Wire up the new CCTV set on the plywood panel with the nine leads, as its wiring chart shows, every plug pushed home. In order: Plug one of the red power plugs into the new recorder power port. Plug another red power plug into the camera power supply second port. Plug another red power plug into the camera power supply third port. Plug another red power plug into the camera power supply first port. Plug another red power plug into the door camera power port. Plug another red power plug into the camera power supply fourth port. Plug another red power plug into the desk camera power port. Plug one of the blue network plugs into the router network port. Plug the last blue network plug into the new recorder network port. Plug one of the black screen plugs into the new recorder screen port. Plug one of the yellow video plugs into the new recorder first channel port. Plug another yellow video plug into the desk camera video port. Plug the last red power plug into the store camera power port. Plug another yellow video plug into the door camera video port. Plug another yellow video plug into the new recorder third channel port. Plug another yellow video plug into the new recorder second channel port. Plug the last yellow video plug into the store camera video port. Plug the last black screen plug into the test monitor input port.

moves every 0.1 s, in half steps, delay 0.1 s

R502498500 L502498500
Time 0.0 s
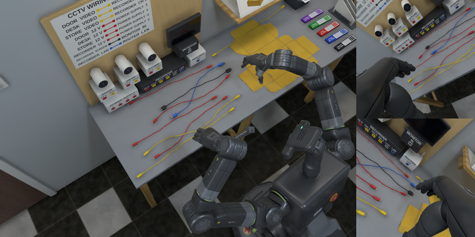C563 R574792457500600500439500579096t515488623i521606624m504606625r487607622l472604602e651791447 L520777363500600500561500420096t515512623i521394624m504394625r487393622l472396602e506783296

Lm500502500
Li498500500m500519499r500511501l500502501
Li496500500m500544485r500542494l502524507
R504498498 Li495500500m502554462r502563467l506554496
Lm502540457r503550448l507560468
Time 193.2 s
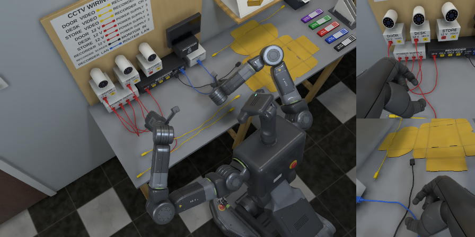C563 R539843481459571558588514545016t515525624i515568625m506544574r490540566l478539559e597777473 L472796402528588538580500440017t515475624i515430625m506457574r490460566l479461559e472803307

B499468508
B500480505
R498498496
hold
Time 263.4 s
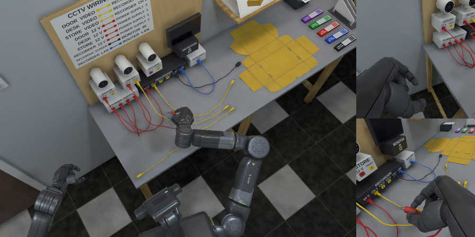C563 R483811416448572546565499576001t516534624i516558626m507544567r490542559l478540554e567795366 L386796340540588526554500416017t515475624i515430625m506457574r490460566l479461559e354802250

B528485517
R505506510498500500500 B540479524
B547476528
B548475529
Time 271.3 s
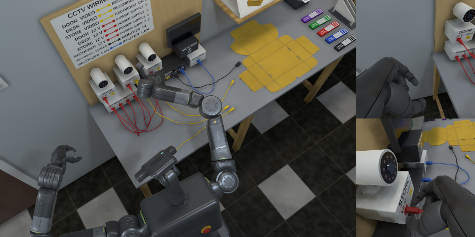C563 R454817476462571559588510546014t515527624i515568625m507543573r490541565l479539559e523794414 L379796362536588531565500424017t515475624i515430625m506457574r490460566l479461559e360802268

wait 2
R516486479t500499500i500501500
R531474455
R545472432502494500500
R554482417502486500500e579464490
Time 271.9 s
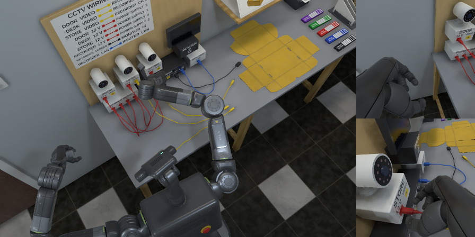C563 R456815472462571559588509546015t515526624i515568625m507543574r490541566l479539560e527792414 L379796362536588531565500424017t515475624i515430625m506457574r490460566l479461559e360802268

R559494407500482500500e593452481
R562504403500480500500e593468481
R560510401500474498500e589492485
R557512405500470498500e589504485
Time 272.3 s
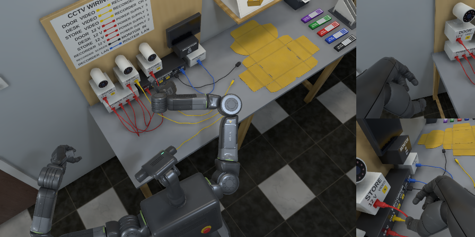C563 R468813453455569556582509556015t515526624i515569625m507543574r490541566l479539560e545785411 L379796361536588531565500424017t515475624i515430625m506457574r490460566l479461559e360802268

R547510416500466500500
R538512429500462500500
R522514450500460498500
R511512467502460498500
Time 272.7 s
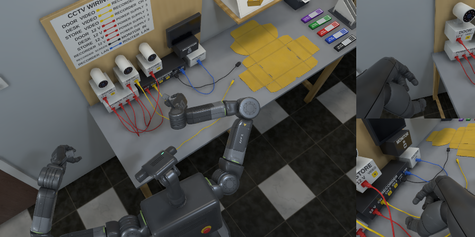C563 R477816436443569544567508574015t515526624i515569625m507543574r490541566l479539560e563787407 L379796361536588531565500424017t515475624i515430625m506457574r490460566l479461559e360802268

R502512480502460500500
R501512484502460500500
R499512486502460500500
R499510486502462500500
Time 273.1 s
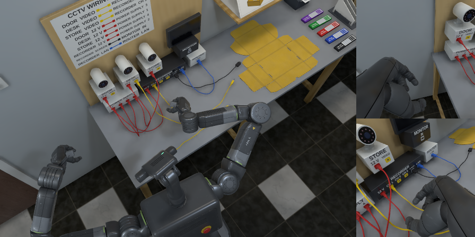C563 R477819430433569527543506590015t515526624i515569625m507543574r490541566l479539560e575794405 L379796362536588531565500424017t515475624i515430625m506457574r490460566l479461559e359802268

R497510488502462500500
R497510488502460500500
R497512488502460500500
R497510488502462500500
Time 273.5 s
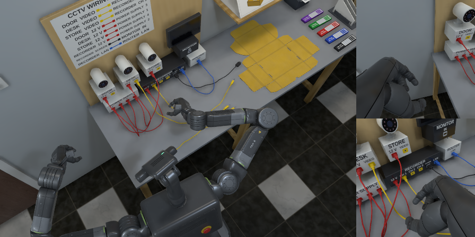C563 R476821427429570509516504599015t515526624i515569625m507543574r490541566l479539560e584801402 L379796362536588531565500424017t515475624i515430625m506457574r490460566l479461559e360802268

R497508488502468500500
R497506490502472502500
R497506492502476500500
R500504494502482500500
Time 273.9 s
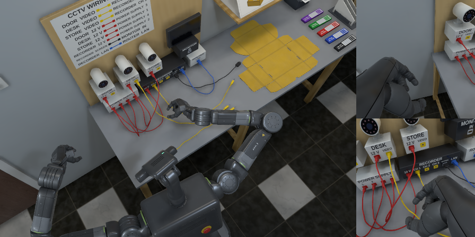C563 R475824424429570492492503600015t515526624i515569625m507543574r490541566l479539560e589806399 L379796362536588531565500424017t515475624i515430625m506457574r490460566l479461559e360802268

R500502496500490500500
hold
hold
hold
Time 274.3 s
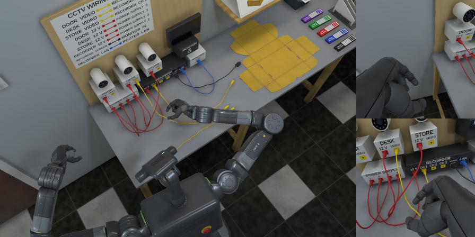C563 R475825423430570486483503599015t515526624i515569625m507543574r490541566l479539560e590807398 L379796362536588531565500424017t515475624i515430625m506457574r490460566l479461559e360802268

B495506500
B485515500
R499494492 B475525500
B467534500
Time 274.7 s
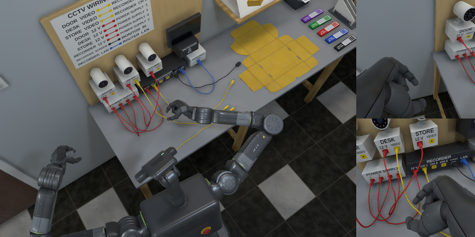C563 R474825421430570486483503599015t515526624i515569625m507543574r490541566l479539560e589807394 L379796360536588530565500424017t515475624i515430625m506457574r490460566l479461559e358802264

B461540500
B459542500
B460540500
B464536500
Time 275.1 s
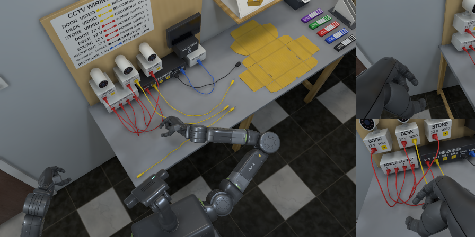C563 R466824397430570486483502599015t515526624i515569625m507543574r490541566l479539560e581807373 L371796335536588531565500424017t515475624i515430625m506457574r490460566l479461559e351802242

B470530500
B479522500
B489512500
hold
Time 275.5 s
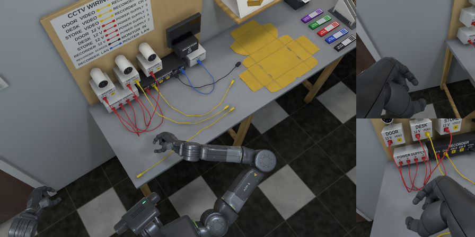C563 R460824379430570487483502599015t515526624i515569625m507543574r490541566l479539560e575807355 L364796317536588531565500424017t515475624i515430625m506457574r490460566l479461559e345802225

hold
hold
hold
hold
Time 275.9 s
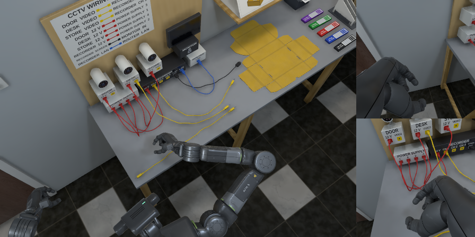C563 R460825380430570486484503599015t515526624i515569625m507543574r490541566l479539560e575808354 L364796318536588530565500424017t515475624i515430625m506457574r490460566l479461559e344802224

hold
hold
R500500498500498500500 L502498500
R495508490500492500500
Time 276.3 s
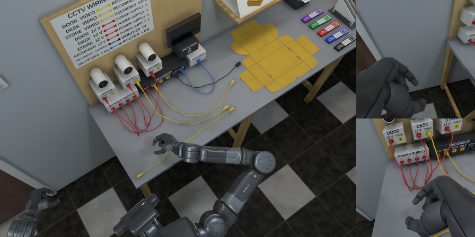C563 R459824379430570486483502599015t515526624i515569625m507543574r490541566l479539560e575807354 L364796317536588531565500424017t515475624i515430625m506457574r490460566l479461559e344802224

R489518483502486500500
R482530475502478500500
R476536470502470500500
R473540466502466500500
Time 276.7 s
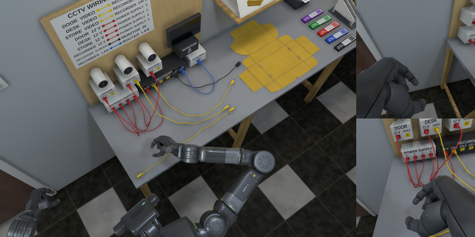C563 R457828375432570480474502597015t515526624i515569625m507543574r490541566l479539560e574809355 L364796317536588531565500424017t515475624i515430625m506457574r490460566l479461559e344802224

R473542466502466500500
R473540464500468502500
R475538468500470502500
R480536472502474500500
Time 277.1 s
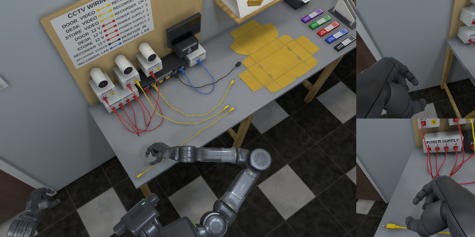C563 R451837368438570465451501587015t515526624i515569625m507543574r490541566l479539560e572812357 L364796317536588531565500424017t515475624i515430625m506457574r490460566l479461559e344802224

R482536477502480500500
R489536485500488500500e489506509
R498534494500494500500
R502518498
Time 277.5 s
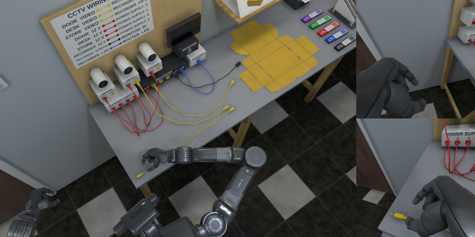C563 R447845363444571457439500579015t515526624i515569625m507543574r490541566l479539560e569814360 L364796317536588531565500424017t515475624i515430625m506457574r490460566l479461559e344802224

hold
hold
R502498498
hold
R493504493502500498500
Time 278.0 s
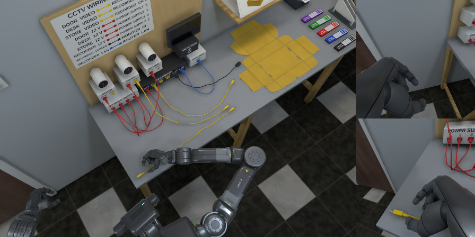C563 R447848363445571456438500579015t515526624i515569625m507543574r490541566l479539560e569815360 L364796317536588531565500424017t515475624i515430625m506457574r490460566l479461559e344802223

R477512484504500496500
R464520475505500492500
R460526473507502491500
R470528478507502493500t500505500i500495500
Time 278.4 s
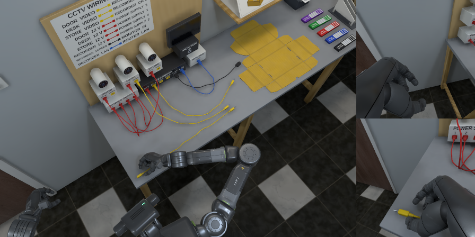C563 R442852359448574458438501579015t515526624i515569625m507543574r490541566l479539560e563814363 L364796317536588531565500424017t515475624i515430625m506457574r490460566l479461559e344802223

R483528485t500511500i500489500
R495520492t500503499i500496499
Rt501511497i502489496m500500498r500500498l500500498
R502504498t499502500i500496500m500500501r500500501l501500500
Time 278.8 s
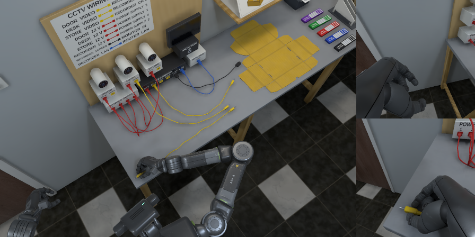C563 R439856357449576461439500579004t516533623i516561625m507544574r490541566l479539559e557816367 L364796317536588531565500424017t515475624i515430625m506457574r490460566l479461559e344802223

Rt499497501i500502501
Rt499503499i500497499m499500500r500499500
Rt500512496i502489495m500500497r500500497l500500498
Rt501519493i503482492
Rm500500497r500500497l501500497
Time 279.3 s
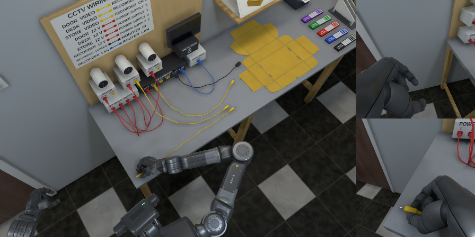C563 R439857357449576461439500579001t517535623i516558624m506544573r490540565l479539559e557817367 L364796317536588531565500424017t515475624i515430625m506457574r490460566l479461559e344802223

Rt500520493i503482493m500500497r500500497
Rm500500497l501500498
Rm500500497r500500497l500500498
Rm500500497l500500498
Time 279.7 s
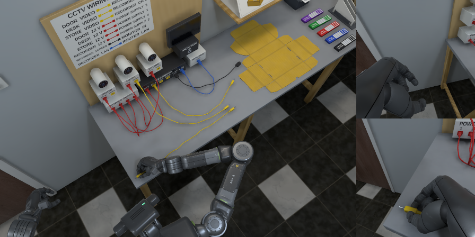C563 R439857357449576461439500579000t517536623i516557624m506544569r490540561l480539555e557817367 L364796317536588531565500424017t515475624i515430625m506457574r490460566l479461559e344802223

Rm500500497r500501497l500500498
R502496500
R502476500t500520492m500500497r500501498l500501498e500480500
R502448502500502500500t500516494i503484494r500501498e502468498
R503420508500510500500t500509497i502491497m500501498e502460496
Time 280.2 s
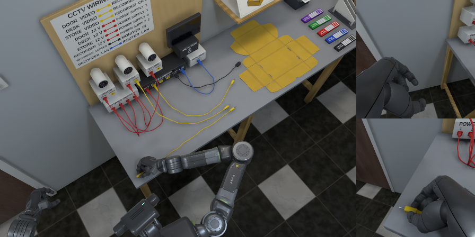C563 R439855357449576461439500579000t516536623i516557624m507544565r490541558l479540553e557815367 L364796317536588531565500424017t515475624i515430625m506457574r490460566l479461559e344802224

R505404516500520502500t500506498i501493497m500501498r499501499l500501499e501454492
R507396517500526502500m500501499r499501499e499452492
R507392517500528502500l500501499e495450492
R505396516500528500500t501508497i501491497r500501499e488448495
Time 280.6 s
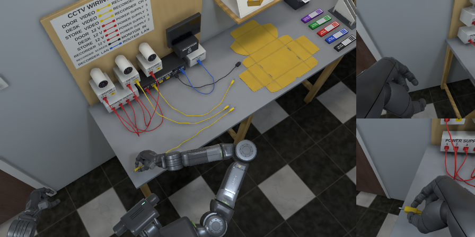C563 R439837360444576467449499586001t515535623i516558624m507545563r490542556l478541551e558806365 L364796317536588531565500424017t515475624i515430625m506457574r490460566l479461559e344802224

R505396514500526502500t501510497i502489497r500501500e485448491
R505408510500522502500t501513496i502487496e487452491
R505420510500518500500t501507498i501493497e485460493
R503436508502514500500i501493497e487464493
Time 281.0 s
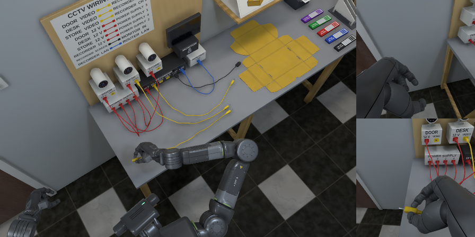C563 R440816364438575478466499594001t515536623i516558625m507545563r490543556l478542551e555796363 L364796317536588531565500424017t515475624i515430625m506457574r490460566l479461559e344802224

R502452506502512502500
R502472502i501492498
R502490500500502500500
hold
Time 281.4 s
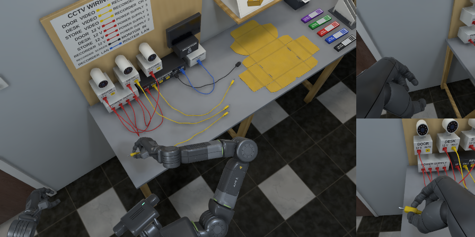C563 R440806365436575484474498597001t516536623i516558624m507545563r490543556l478542551e553790362 L364796317536588531565500424017t515475624i515430625m506457574r490460566l479461559e344802223

hold
Rt501508498i501491497
hold
hold
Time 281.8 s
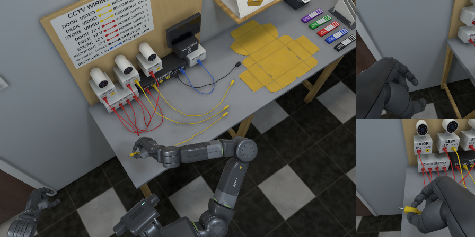C563 R440806365436575484474498597001t516535623i516558625m507545563r490543556l478542551e553790362 L364796317536588531565500424017t515475624i515430625m506457574r490460566l479461559e344802223

hold
B503500500
B514502500
B528503500
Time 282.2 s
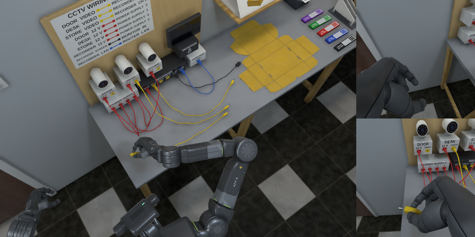C563 R440805366436575484474498597001t516536624i516558625m507545563r490543556l478542551e553790363 L364796317536588531565500424017t515475624i515430625m506457574r490460566l479461559e344802224

B540505500
B546506500
B546505500
B538504500
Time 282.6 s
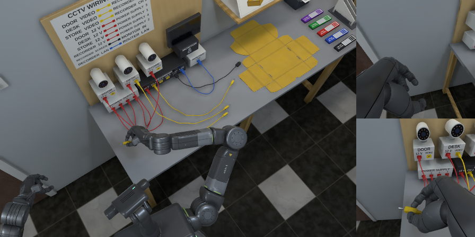C563 R429806382436576484474499597001t516536624i516558625m507545563r490543556l478542551e544790376 L353796333536588531565500424017t515475624i515430625m506457574r490460566l479461559e335802237

B524503500
hold
hold
hold
